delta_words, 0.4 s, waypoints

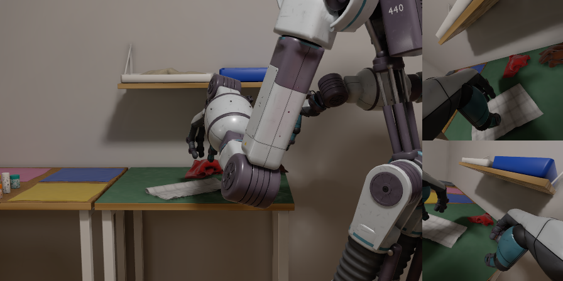R 228 297 2025, -35 94 4, -52 -23 82, 40, tips 21 28 153, 30 88 155, 6 88 154. L -24 322 1940, -5 100 6, 59 8 -81, 42, tips 21 -27 153, 30 -89 155, 6 -89 155. Base. Camera 1202, 0 14 99, 100 1 0

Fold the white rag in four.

R right 7 down 2 near 1 tipnear 1 tipleft 2t500499500i500500500m500500500 L right 34 down 73 away 92 tipnear 6 tipleft 1 close 1t500500500i500501500m500501500 B500500500
